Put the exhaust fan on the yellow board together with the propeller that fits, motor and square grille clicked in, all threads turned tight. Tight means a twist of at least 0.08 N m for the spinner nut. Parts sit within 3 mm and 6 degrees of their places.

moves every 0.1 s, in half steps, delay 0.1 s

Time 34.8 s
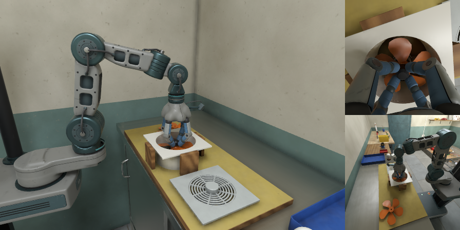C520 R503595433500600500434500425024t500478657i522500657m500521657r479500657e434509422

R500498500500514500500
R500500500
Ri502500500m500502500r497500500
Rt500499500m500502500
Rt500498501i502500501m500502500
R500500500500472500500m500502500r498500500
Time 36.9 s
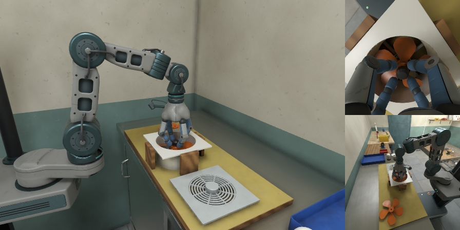C520 R503594433501600500582499558036t500473657i527500658m500527657r472500657e438509409

R500500500498378501500
R500500500500376500500
R500500500500376500500
R500500500500378500500
R500500500500378500500
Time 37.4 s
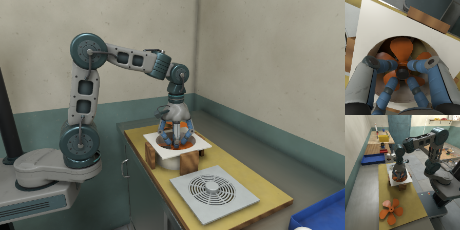C520 R503595433500600500473500596036t500473657i527500658m500527657r472500657e440510404

R500500500500376500500
R500498500500376500500
R500500500500378500500
R500500500499378498500t500504500i495500500m500496500r505500500
R499500498499378498500
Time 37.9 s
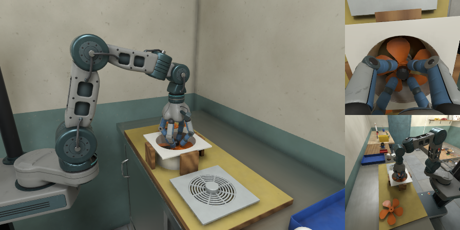C520 R503594433500600500402500518034t500473657i526500658m500527657r473500657e441510401

R499500498500430500500t500504500i494500500m500496500
R500500500500524500500t500504500i494500500m500496500r505500500
R501500502500596500500t500504500i496500500m500496500r505500500
R501500502500622500500t500504500i499500499m500496500r499500500e500500503
R500500500500624500500t500503498i492500496m500495497r506500497
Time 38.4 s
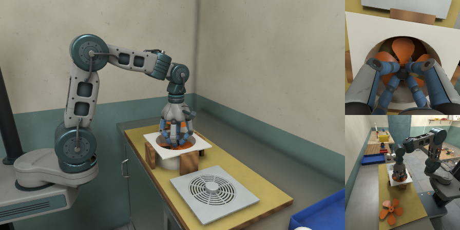C520 R503594433500600500409500540024t500479658i521500658m500522658r478500658e441510402

R500500500502624499500t500507496i484500492m500488494r512500494
R500500500502624499500t500510494i480500489m500482490r519500490
R500498500500622500500i481500490m500483491r517500491
R500498500500622500500m500484492
R500498500500624500500t500509496
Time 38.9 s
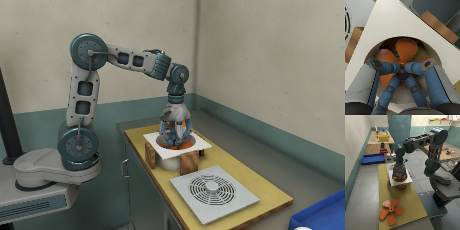C520 R503595433500600500496500600021t500480656i519500657m500520656r480500657e440510404

R500498500502624499500i482500491r516500492
R500498500500624500500
R500498500500624500500
R500498500500622500500
R500498500502622499500
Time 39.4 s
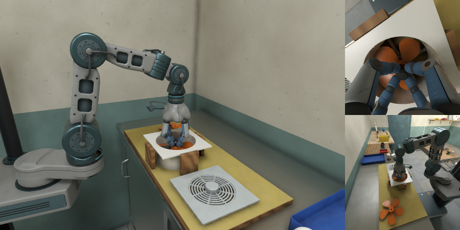C520 R503595433500600500588500547021t500480656i519500657m500520656r480500657e438509408

R502498499500624500500
R502498499500624500500
R502498499500624500500
R500498500502622499500
R500498500500622500500
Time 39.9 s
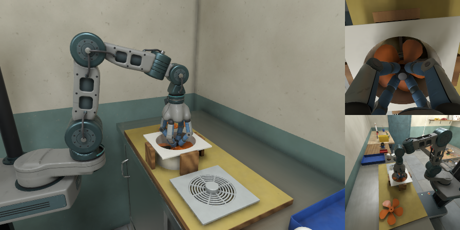C520 R503595434500600500581500441021t500480656i519500657m500520656r480500657e436509414

R500498500500624500500
R500498500500624500500
R499498498499624498500e493500515
R499498498500622500500
R499498498500622500500t500504498i491500496m500492496r508500496
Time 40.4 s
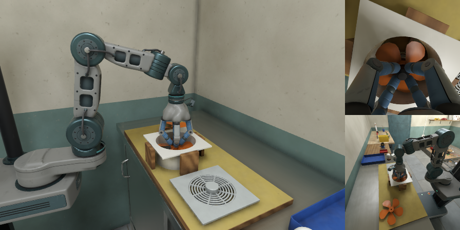C520 R503595433500600500482500402021t500480656i519500657m500520656r480500657e435509419

R500498500500624500500t500501500i501500500m500501500r501500500
R500498500500598500500t500498500i502500500m500502500r498500500
R499498498500548500500t500496500i504500500m500504500r496500500
Rt500496500
hold
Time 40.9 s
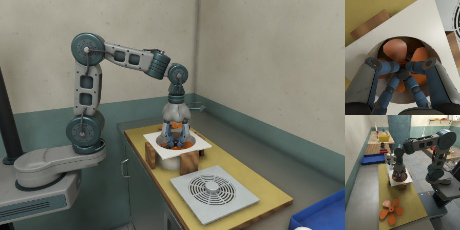C520 R503595433500600500425500434029t500476656i523500657m500524657r476500657e434509422

R500500500500500500500t500498500i504500500m500502500r498500500
Rt500498500r498500500
Rt500498501m500502501
R500500500500492500500r498500501
R500500500500450500500
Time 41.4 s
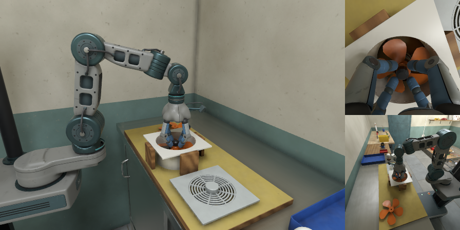C520 R503595433500600500426500432035t500473657i527500657m500527657r474500657e434509422

R500500500500404500500
R500500500500382500500
R500500500500378500500
R500500500500376500500
R500500500500376500500
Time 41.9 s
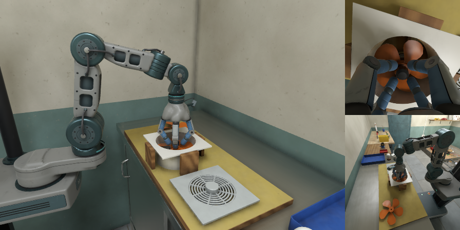C520 R503595433500600500517500401035t500473658i527500657m500527658r473500658e435509418

R500500500500378500500
R500498500500378500500
R500498500500376500500e508500473
R500500500500376500500
R500500500500378500500
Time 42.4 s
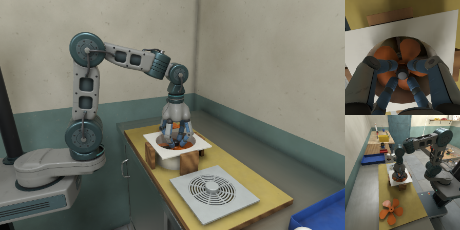C520 R503595433500600500593499462035t500473658i527500657m500527658r473500658e436509413

R500500500500378500500
R500500500498376501500
R502500499498376501500
R500500500500378500500
R500500500500378500500
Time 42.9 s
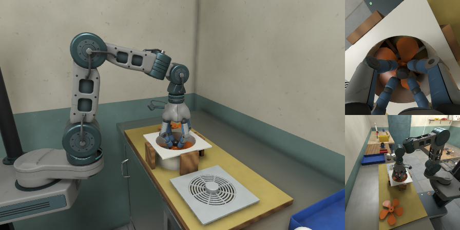C520 R503595433500600500567500574035t500473658i527500657m500527658r473500658e438509407

R500500500500378500500
R500500500500376500500
R500500500500376500500
R500500500500378500500
R500500500500378500500
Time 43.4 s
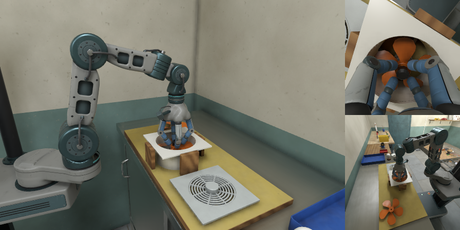C520 R503595433500600500473500596035t500473658i527500657m500527658r473500658e440510404

R500500500499376498500
R500500500499376498500
R500500500500378500500t500505500i495500500m500495500r506500500
R500500500500378500500
R500500500500394500500t500505500i495500500m500495500r506500500
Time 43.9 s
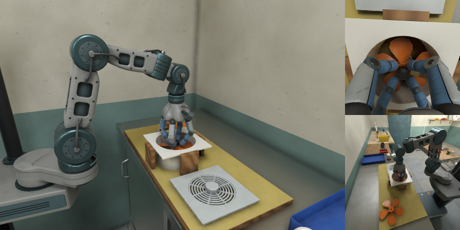C520 R503595433500600500400500507028t500477658i524500657m500524658r476500658e441511401

R500498500500476500500t500505500i495500500m500494500r505500500
R500498500500566500500t500502499i498500499m500497499r503500499
R500500500500614500500t500505497i492500496m500491495r510500495
R500500500500624500500t500509495i485500493m500485492r516500492
R500500500500624500500t500511494i483500491m500482490r518500490
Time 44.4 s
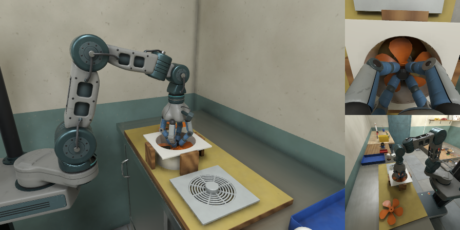C520 R503595433500600500414500550022t500480657i521500657m500521657r480500657e441510402

R500498500500624500500m500483492e496498505
R500496500500624500500r517500491
R500496500500622500500t500510496m500484492
R500496500500622500500
R500496500500624500500
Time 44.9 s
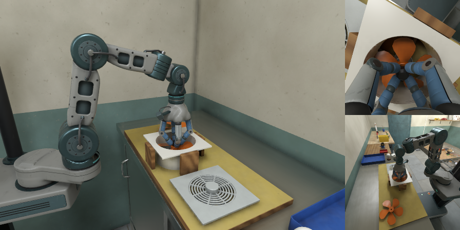C520 R503595433500600500496500600021t500480656i520500657m500520657r481500657e440510404

R500496500500624500500
R500496500500624500500
R500496500500622500500
R500496500500622500500
R500496500500624500500
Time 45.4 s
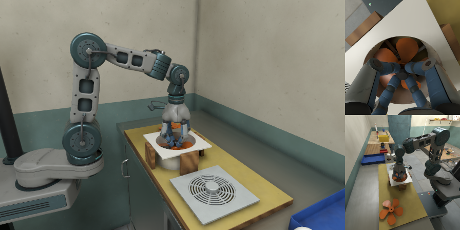C520 R503595433500600500593500537021t500480657i520500657m500520657r481500657e438509409

R500496500502624499500
R500496500502624499500
R500496500500622500500
R500496500500622500500e496500515
R500496500500624500500
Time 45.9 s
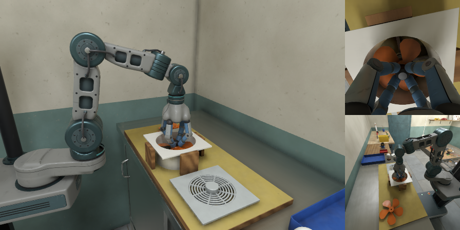C520 R503595433500600500574500432021t500480657i520500657m500520657r481500657e436509414

R500496500500624500500
R500496500500624500500
R502496499499622498500
R502496499499622498500t500507496i488500494m500487494r513500494
R500496500500624500500t500503499i496500498m500496498r504500498
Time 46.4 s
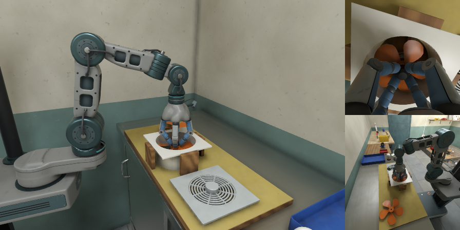C520 R503595433500600500471500404021t500480657i520500657m500520657r480500657e435509420

R500496500500616500500t500499500i501500500m500501500r499500500
R500496500500574500500t500497500i503500500m500503500r497500500
Rt500495500i505500500m500505500r496500500
Rt500494500i506500500m500505500r494500500
Ri504500501
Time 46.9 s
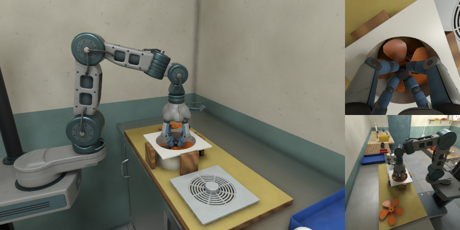C520 R503595433500600500425500434032t500475657i525500657m500526657r475500658e434509423

Rm500502500r497500500
R499500498500476500500r499500500
R499500498500432500500
R500500500500400500500e503500476
R500500500500388500500
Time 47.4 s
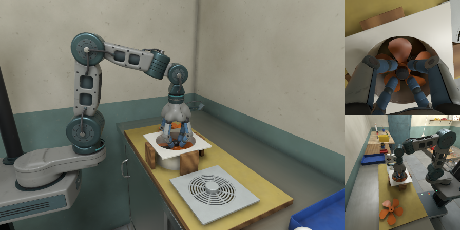C520 R503595434500600500459500409036t500472657i528500658m500528657r472500658e435509420

R499500498500386500500
R500500500500386500500
R500500500500388500500
R502500499500388500500
R500500500500386500500
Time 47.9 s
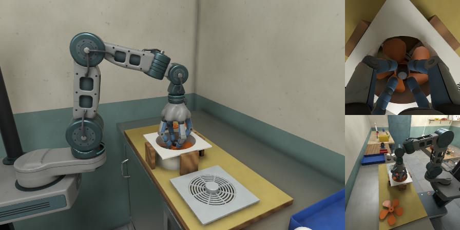C520 R503595433500600500548500412036t500472657i528500658m500528657r472500658e436509416

R500500500500386500500
R500500500500388500500
R500500500500388500500
R500500500498386501500
R500500500498386501500
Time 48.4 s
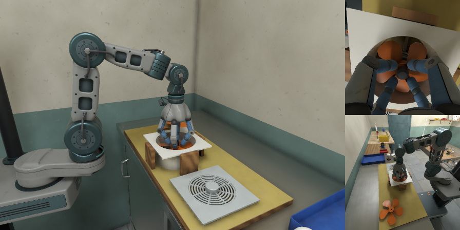C520 R503595433501600500600499496036t500472657i528500658m500528657r472500658e437509411

R500500500500388500500
R500500500500388500500
R500500500500386500500
R500500500500386500500
R500498500500388500500
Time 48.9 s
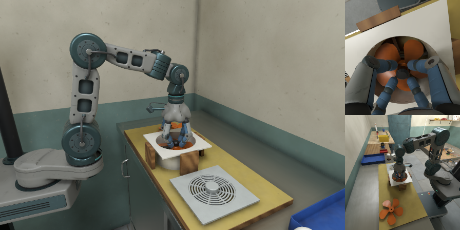C520 R503595433500600500546500589036t500472657i528500658m500528657r472500658e439510406

R500498500498388501500
R500500500498386501500t500509501i494500500m500495500r505500500
R500502500500386500500
R500500500502436499500t500505500i494500500m500495500r505500500
R500498500502524499500i495500500m500495500r506500500
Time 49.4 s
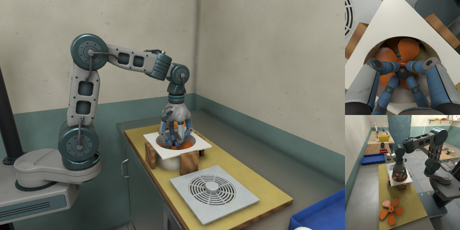C520 R503595433500600500458500591026t500479658i522500658m500524658r476500658e440510403

R501500502500588500500t500504499i497500499m500498499r503500499
R501500502500610500500t500508497i492500496m500493496r508500496e497498507
R500500500500612500500t500512495i486500493m500487493r513500493
R501500502500612500500t500512494i484500492m500485493r514500493
R501498502500612500500
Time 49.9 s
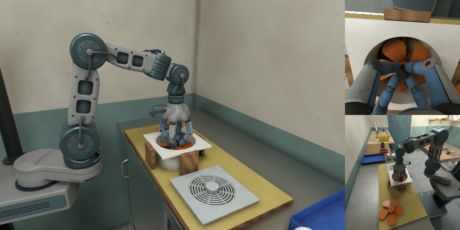C520 R503595433500600500546500589023t500480658i521500657m500522657r479500657e439510406

R501498502500612500500
R503498500500612500500
R503498500500614500500
R503498500502614499500
R503498500500612497500
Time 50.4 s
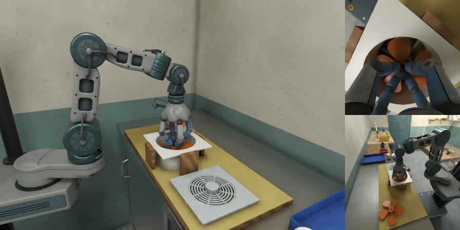C520 R503595433500600500599500517023t500480658i520500657m500522657r479500657e438509409

R502498499499612498500
R502498499500612500500
R502498499502612499500
R502498499502612499500
R502498499500604500500e498500511
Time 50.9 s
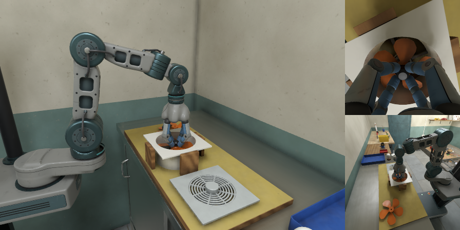C520 R503595434500600500559500419022t500481657i520500657m500522657r479500657e436509415

R500498497500588500500
R500496497500576500500
R500494497500570500500
R500496497500554500500
R500496497499530498500
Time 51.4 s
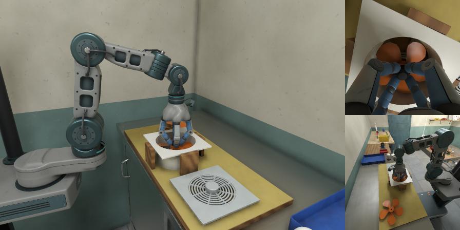C520 R503595434500600500497500400022t500481657i519500657m500522657r478500657e435509418

hold
Rt500510496i487500494r515500493
hold
Rt500507497i491500496m500489495r512500495
Rt500503499i497500499m500496499r504500499
R498500497t500499500i501500500m500501500r499500500
Rt500497500i503500500m500503500r497500500
Rt500496499i504500499m500505499r495500499
